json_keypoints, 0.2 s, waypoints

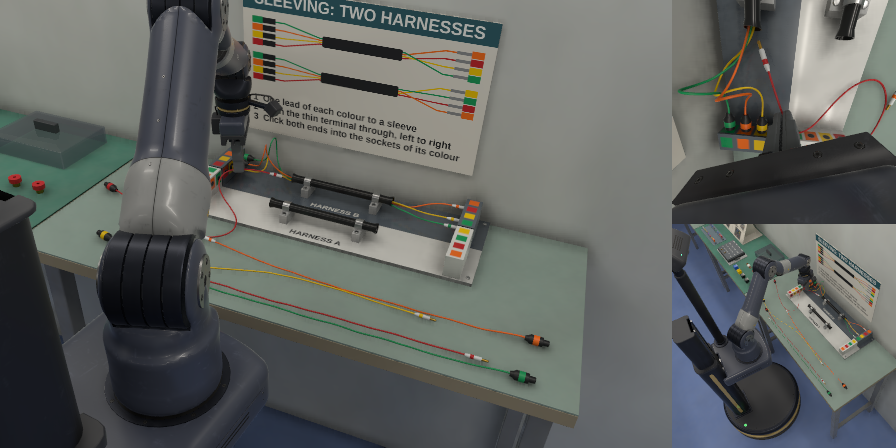R 572 229 65, 3 -4 -100, -88 -47 -1, 1. Base. Camera -381 -430 691, 76 34 -55, 44 -89 6
{"arm": {"points": [568.5, 233.2, 184.8, 581.4, 233.8, 65.1, 562.7, 223.7, 64.9]}, "base": [0.0, 0.0, 0.000]}

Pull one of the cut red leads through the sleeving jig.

{"arm": {"points": [568.7, 231.7, 184.9, 581.1, 231.9, 65.2, 563.5, 222.5, 65.0]}}
